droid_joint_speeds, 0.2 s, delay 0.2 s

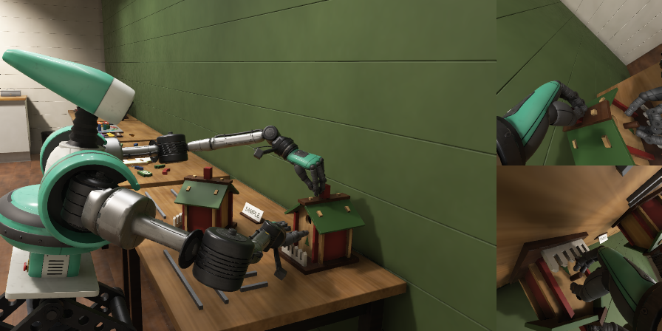R joints 82 49 -91 100 14 -11 -50, 655 -71 90, 99 17 -2, -15 86 -49, 26, tips 15 27 124, 24 65 125, 6 71 125, -10 41 60, -22 40 54. L joints 100 12 -75 50 105 -49 -46, 710 -61 218, 32 -22 -92, -28 91 -32, 0, tips 16 -48 123, 25 -51 125, 8 -53 125, -10 -43 56, -22 -42 51. Torso joints 195. Base. Camera -1 -1081 576, 42 88 -23, 91 -42 2

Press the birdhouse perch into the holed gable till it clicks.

[-0.06, 0.06, 0.05, 0.11, -0.05, -0.06, 0.01, 0.67, 0.000, 0.000, 0.000, 0.000, 0.000, 0.000, 0.000, 0.000, 0.000, 0.000, -0.009, 0.006, 0.001, -0.003, 0.008, 0.00, 0.01, 0.00, 0.01, 0.00, 0.00, 0.00, 1.00, -0.007, 0.082, 0.042, 0.009, -0.040, 0.021, 0.001, -0.044, 0.025, 0.001, -0.007, -0.012, -0.002, -0.006, -0.011, 0.000, 0.000, 0.000, 0.00]
